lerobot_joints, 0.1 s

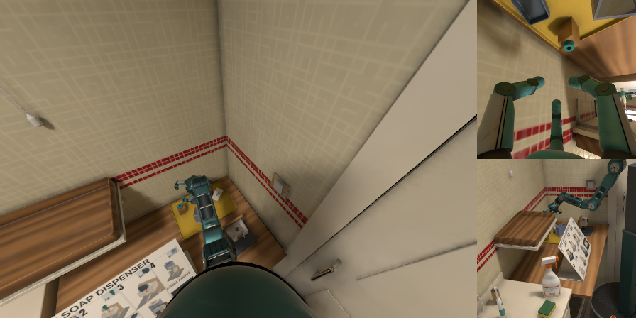R joints -20 24 80 2 -62 -108, 578 281 181, 13 73 -67, -82 46 34, 46, tips 0 -32 153, 27 16 153, -27 16 153. Torso joints 811. Base. Camera 111 -1 888, 70 -1 -71, -2 -100 0
{"j1.pos": -19.6, "j2.pos": 24.2, "j3.pos": 80.3, "j4.pos": 2.2, "j5.pos": -61.8, "j6.pos": -107.7, "grip.pos": 31, "thumb_x.pos": 0.0, "thumb_y.pos": -31.5, "thumb_z.pos": 152.7, "index_x.pos": 27.1, "index_y.pos": 15.7, "index_z.pos": 152.9, "middle_x.pos": -27.1, "middle_y.pos": 15.7, "middle_z.pos": 152.9, "t1.pos": 810.9, "forward.pos": 0.0, "left.pos": 0.0, "turn_left.pos": 0.0}

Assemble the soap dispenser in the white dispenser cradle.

{"j1.pos": -22.6, "j2.pos": 27.8, "j3.pos": 76.8, "j4.pos": -1.0, "j5.pos": -62.7, "j6.pos": -119.5, "grip.pos": 32, "thumb_x.pos": 0.0, "thumb_y.pos": -31.5, "thumb_z.pos": 152.8, "index_x.pos": 27.6, "index_y.pos": 15.5, "index_z.pos": 152.9, "middle_x.pos": -27.6, "middle_y.pos": 15.5, "middle_z.pos": 153.0, "t1.pos": 810.9, "forward.pos": 0.0, "left.pos": 0.0, "turn_left.pos": 0.0}
